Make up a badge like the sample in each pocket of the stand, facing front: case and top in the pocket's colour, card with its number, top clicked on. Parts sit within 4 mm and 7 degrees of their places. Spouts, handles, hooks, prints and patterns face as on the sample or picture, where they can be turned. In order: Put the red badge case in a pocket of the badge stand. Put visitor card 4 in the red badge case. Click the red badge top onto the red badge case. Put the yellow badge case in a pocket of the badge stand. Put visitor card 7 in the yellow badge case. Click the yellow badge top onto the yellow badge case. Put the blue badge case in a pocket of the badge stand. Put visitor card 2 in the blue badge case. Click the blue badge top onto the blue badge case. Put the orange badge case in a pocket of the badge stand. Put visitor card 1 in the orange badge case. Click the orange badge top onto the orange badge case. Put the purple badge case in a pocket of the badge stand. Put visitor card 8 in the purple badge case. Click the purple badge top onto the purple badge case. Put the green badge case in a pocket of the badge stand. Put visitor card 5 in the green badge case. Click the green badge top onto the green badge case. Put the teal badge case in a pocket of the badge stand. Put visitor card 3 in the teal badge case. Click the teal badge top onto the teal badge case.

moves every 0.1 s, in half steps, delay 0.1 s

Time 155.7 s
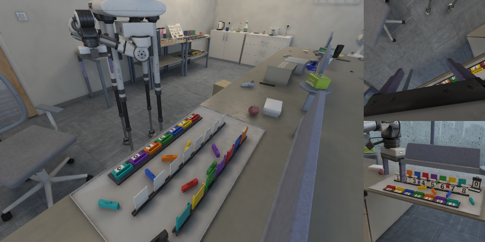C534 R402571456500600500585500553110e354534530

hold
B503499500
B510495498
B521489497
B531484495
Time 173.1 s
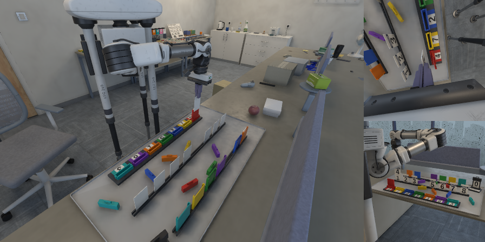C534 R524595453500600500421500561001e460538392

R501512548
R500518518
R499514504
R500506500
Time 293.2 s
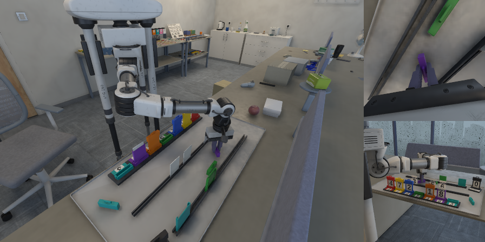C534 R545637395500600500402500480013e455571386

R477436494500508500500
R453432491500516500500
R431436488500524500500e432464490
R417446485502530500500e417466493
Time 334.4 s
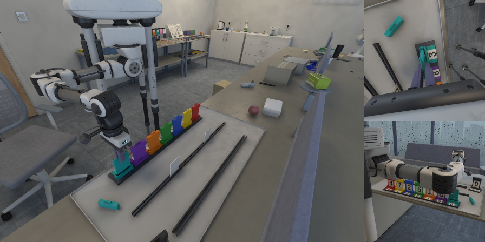C534 R448620362500600500421500561007e371568410

R501524502500500500500
R502520500
R500512500
R500504500
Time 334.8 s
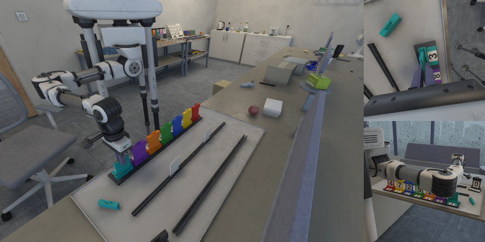C534 R448624362500600500421501561007e371570411

hold
hold
R500504500500500500519
hold
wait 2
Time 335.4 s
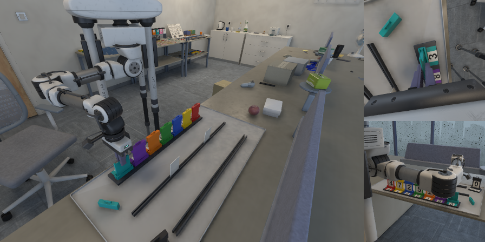C534 R448624362500600499421501561008e371570411

hold
hold
R500492500
R500482500
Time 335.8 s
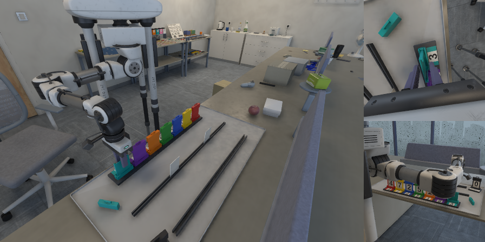C534 R448625362500600500421501561026e371570411

R502466500e500478498
R507450504
R525444514
R553448529e524468479
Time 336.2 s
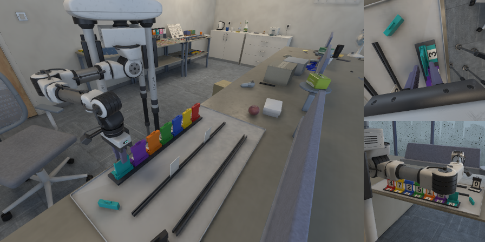C534 R449616363500600499421501561026e372565409

R574460542e534472469
R587472549e546480462
R592482553e555486458
R592490553e559488459
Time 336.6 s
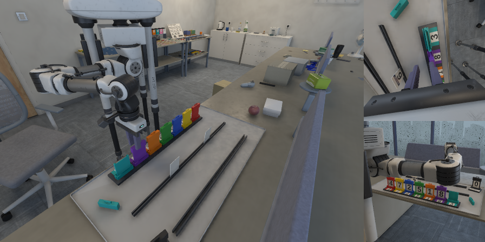C534 R466608372500600499421501561026e382560401

R592494553e567486458
R592500553e571490459
R592502553e579490461
R594502553
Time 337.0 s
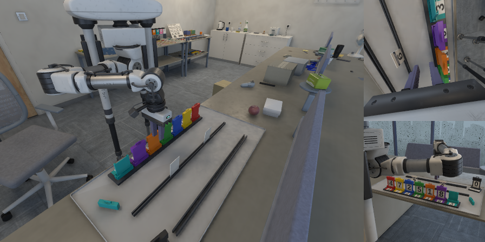C534 R486607384500600499421500561026e398557392

R594504553
R592508553e591496472
R590510552e598496478
R590512552500500500500e601500483
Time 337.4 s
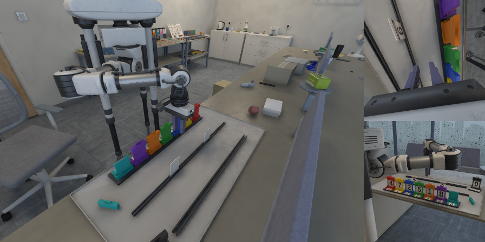C534 R506609396500600500421500561026e419556386

R592514553e601498489
R592516553e602500495
R585518549e597508500
R576520543e585512504
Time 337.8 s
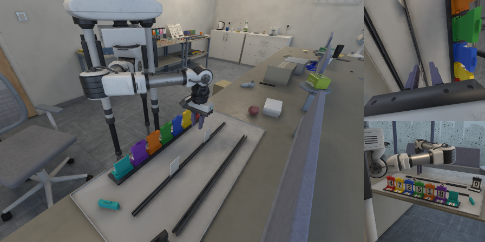C534 R526612407500600500421500561026e441556385

R556522532e564506507
R531522518e532510503
R509516506
R502508500
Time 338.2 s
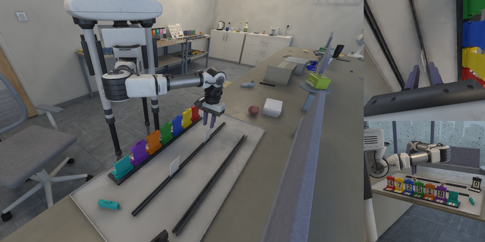C534 R536616413500600500421500561026e450558386

R500502500
hold
hold
hold
R500500500
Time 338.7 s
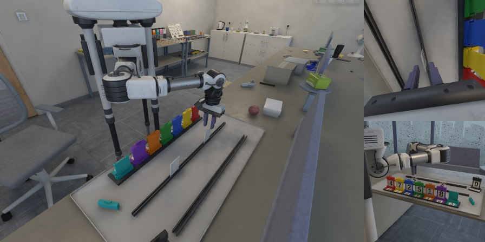C534 R536617413501600500421500561026e450559386

R500502500
R500510500
R498520500500502500500
R498524500
R500524502500500500474
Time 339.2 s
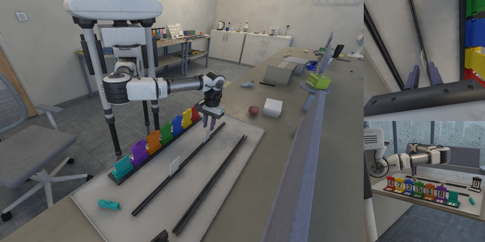C534 R536620413500600500421500562026e450561385

R500518502
R500508500
hold
R500500500
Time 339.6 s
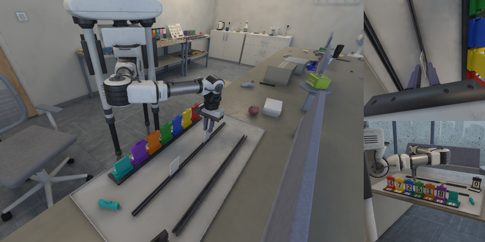C534 R536623413501600500421500561003e450562385

hold
hold
R500488500
R498474500
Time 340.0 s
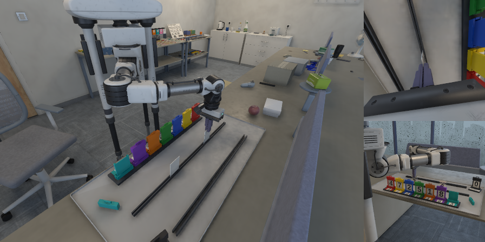C534 R536622413500600500421500561001e450562385

R491458494e489470502
R478446487
R455442473
R432446459
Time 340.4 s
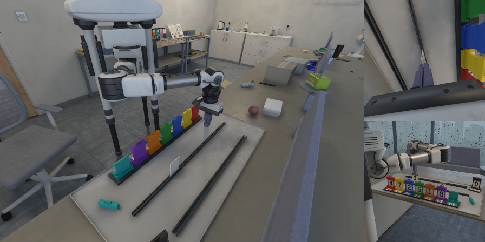C534 R531611410501600500421501561001e443556385

R417456452e410482499
R413462451e404484504
R412466448e407492509
R412472448e406494515
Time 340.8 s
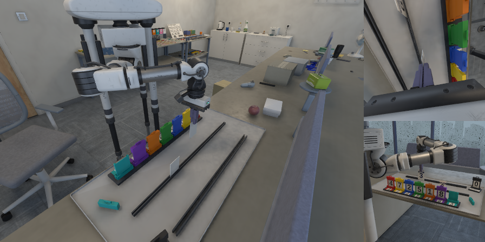C534 R512602399501600499421501561001e423553386

R412474448e409496520
R410476448e412500524
R408478447e413502529
R408480447e418502532
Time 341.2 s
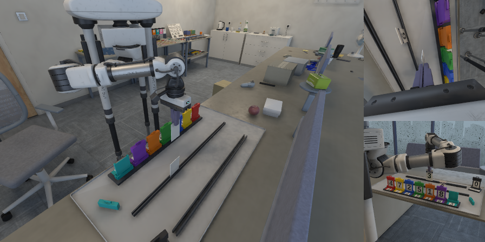C534 R492597388501600499421501561001e403553391

R410482448e424506533
R410486446e429484541
R408488445e431468547
R406490447e438482545
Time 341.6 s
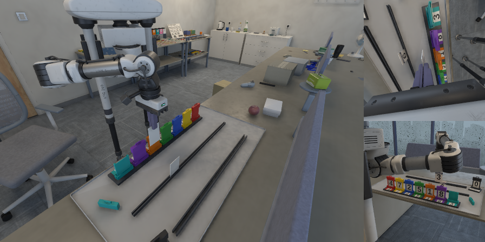C534 R473594376500600500421500561001e386550400

R408494447e446506538
R410500448e452512536
R419510452e460514532
R431518461e470518524
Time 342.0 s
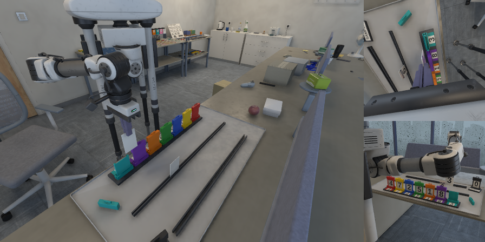C534 R453594365500600500421500561001e375552408

R460524476e483518512
R486526490500500500500e493512504
R500516500
hold
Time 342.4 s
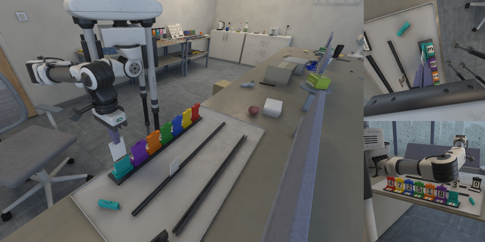C534 R448598362500600500421500561001e373555410

R500500500
hold
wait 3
R500504500
R500506502
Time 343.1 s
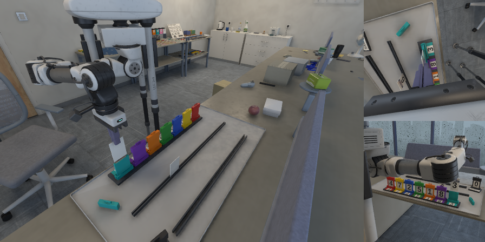C534 R448598362500600500421500561001e373555410

R500508502
R500510502500498500500
R500514500
R500518500
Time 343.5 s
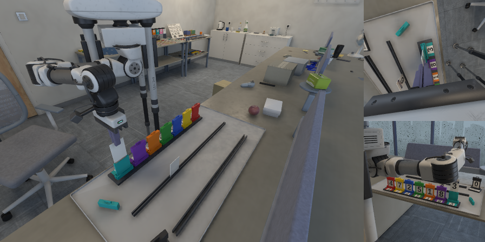C534 R448600362500600500420500560001e372557410

R500532500
R500544500
R500556500e495524503
R500560502
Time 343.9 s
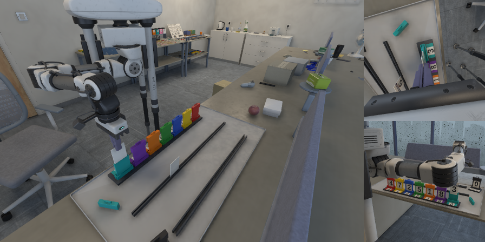C534 R448608362500600500420500560001e372561410

R500552502
R500540500
R502526500
hold
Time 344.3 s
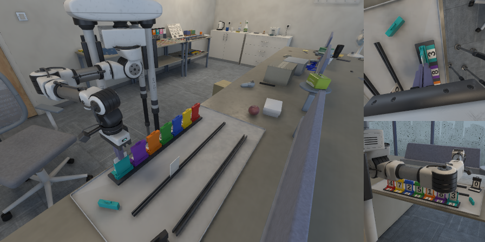C534 R448619362500600500420500560001e371566410

R500502500
hold
R500502500502500500525
hold
R500502500500500500500
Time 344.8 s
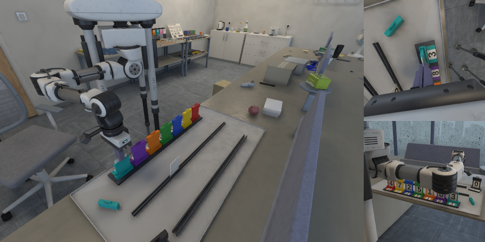C534 R448619362500600500420500561001e372566410

hold
hold
hold
R500498500
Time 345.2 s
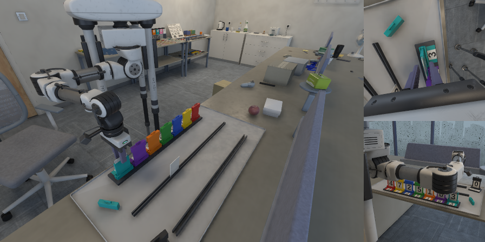C534 R448619362500600500420500561026e371566410

R500488500
R499476496500502500500
R498470475500514500500
R495472452500528500500e516476485
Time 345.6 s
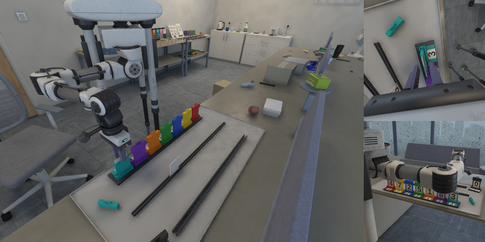C534 R448616361500600500422500562026e372564410

R492484437500548500500
R492498430500566500500
R492512428500574500500e528500476
R492520428500576502500e533502473
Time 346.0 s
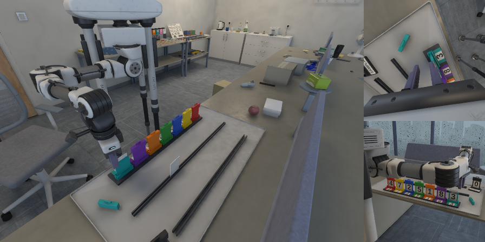C534 R446613347501600500452500588026e378562404

R492528430500576502500e533508475
R492538437498572501500e533518475
R496552450498554501500e527524480
R496560464498534500500e520528486
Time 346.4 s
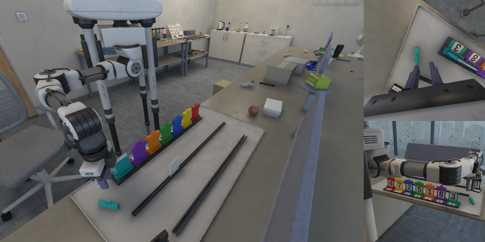C534 R445620332500600500505500600026e385565399

R498552481498518500500
R499534494
R500516500
hold
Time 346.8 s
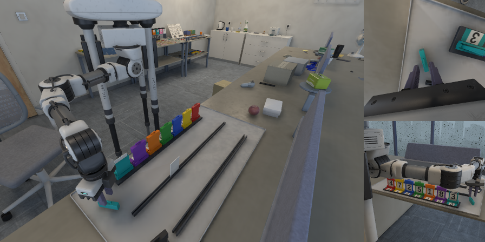C534 R444630329500600500517500599026e386570398

R500500500
hold
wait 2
R500508500
R498520500
